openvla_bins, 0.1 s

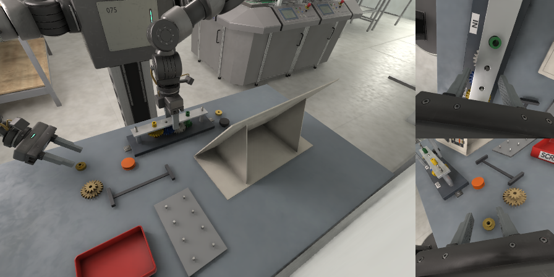R -402 52 608, 78 43 45, 2 71 -70, 46. L -130 -65 733, -6 70 71, 52 63 -58, 56. Base. Camera 1401, 6 -70 -71

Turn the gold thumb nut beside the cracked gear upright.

128 129 129 128 129 129 106 129 123 123 128 128 128 130 128 128 128
